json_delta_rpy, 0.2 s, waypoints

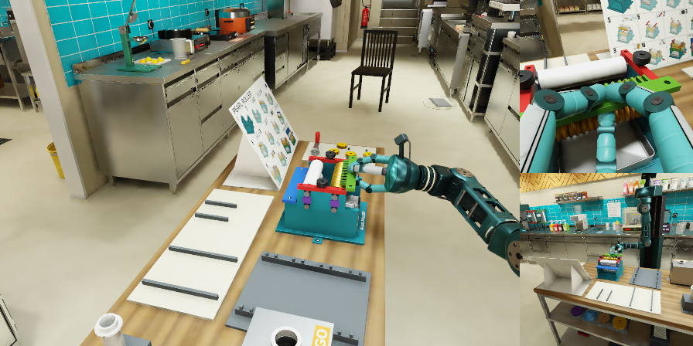R 466 -67 161, 98 10 -15, 2 -87 -50, 5, tips 0 -7 150, 7 4 152, -15 8 152. Base. Camera 69 715 603, 60 -65 -47, -74 -67 -3

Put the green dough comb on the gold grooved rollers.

{"arm": {"position": {"x": -14.5, "y": -7.5, "z": -5.7}, "rotation": {"roll": 0.1, "pitch": -1.8, "yaw": -0.5}, "grip": 0.00, "thumb": {"thumb_x": 0.0, "thumb_y": 4.0, "thumb_z": -2.0}, "index": {"index_x": -10.0, "index_y": -6.0, "index_z": -6.0}, "middle": {"middle_x": 11.0, "middle_y": -7.0, "middle_z": -6.0}}}
